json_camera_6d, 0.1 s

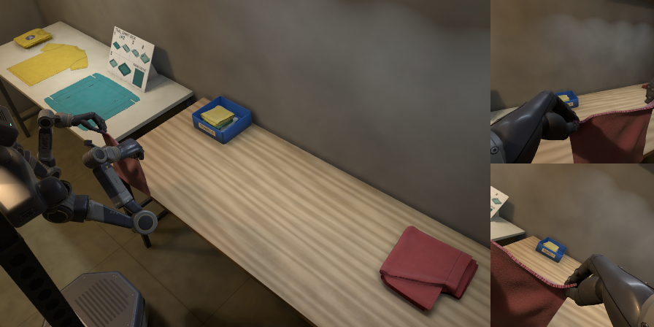R -459 -37 1781, 18 38 91, 61 -76 20, 0, tips 16 38 125, 22 51 126, 5 50 125, -13 47 122, -28 49 109. L -639 -146 1909, 70 64 30, -61 76 -20, 0, tips 15 -42 125, 20 -54 127, 3 -53 127, -12 -47 122, -28 -49 109. Base. Camera 2305, -6 -72 -69
{"right": {"position": [-0.459, -0.037, 1.781], "rotation": [-0.770, -0.519, 0.372, 0.612, -0.765, 0.200], "gripper": 0.000, "thumb": [0.016, 0.038, 0.125], "index": [0.022, 0.051, 0.126], "middle": [0.005, 0.050, 0.125], "ring": [-0.013, 0.047, 0.122], "little": [-0.028, 0.049, 0.109]}, "left": {"position": [-0.639, -0.146, 1.909], "rotation": [0.360, 0.043, -0.932, -0.612, 0.765, -0.201], "gripper": 0.000, "thumb": [0.015, -0.042, 0.125], "index": [0.020, -0.054, 0.127], "middle": [0.003, -0.053, 0.127], "ring": [-0.012, -0.047, 0.122], "little": [-0.028, -0.049, 0.109]}, "base": [0.000, 0.000, 0.000]}

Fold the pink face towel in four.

{"right": {"position": [-0.458, -0.037, 1.781], "rotation": [-0.770, -0.518, 0.372, 0.612, -0.765, 0.201], "gripper": 0.000, "thumb": [0.019, 0.073, 0.108], "index": [0.019, 0.031, 0.117], "middle": [0.005, 0.041, 0.121], "ring": [-0.013, 0.047, 0.122], "little": [-0.028, 0.049, 0.109]}, "left": {"position": [-0.639, -0.146, 1.909], "rotation": [0.360, 0.043, -0.932, -0.612, 0.764, -0.202], "gripper": 0.000, "thumb": [0.019, -0.075, 0.109], "index": [0.019, -0.033, 0.117], "middle": [0.005, -0.042, 0.121], "ring": [-0.012, -0.047, 0.122], "little": [-0.028, -0.049, 0.109]}, "base": [0.000, 0.000, 0.000]}
